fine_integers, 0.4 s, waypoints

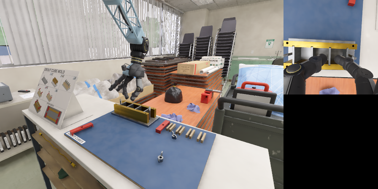R 772 207 986, -31 -2 -95, -18 98 4, 16, tips 0 -21 176, 30 126 156, 0 19 178, -30 126 155. Camera 338 -356 1220, 65 70 -31, 73 -68 -2
77209,20746,98580,2608,-28182,-123,1616,0,-2087,17577,3034,12623,15557,0,1860,17786,-3034,12640,15515

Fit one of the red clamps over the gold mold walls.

77198,20747,98616,2601,-28153,-112,4382,0,-4187,18277,3034,12727,15453,0,3960,18386,-3034,12540,15615
